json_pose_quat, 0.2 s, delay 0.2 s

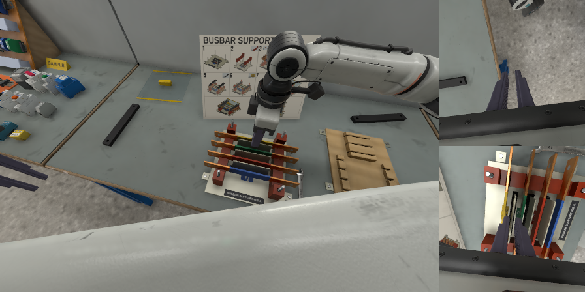R 390 -162 72, 0 0 -100, -92 38 0, 13. L 310 390 141, 0 0 -100, -92 39 0, 16. Base. Camera 138 -10 473, 52 -7 -85, -14 -99 0
{"right": {"position": [0.390, -0.162, 0.072], "rotation": [0.002, 0.555, -0.832, 0.002], "gripper": 0.013}, "left": {"position": [0.310, 0.390, 0.141], "rotation": [0.001, -0.554, 0.832, -0.001], "gripper": 0.016}, "base": [0.000, 0.000, 0.000]}

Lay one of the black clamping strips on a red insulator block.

{"right": {"position": [0.398, -0.215, 0.107], "rotation": [0.005, 0.433, -0.901, 0.009], "gripper": 0.049}}
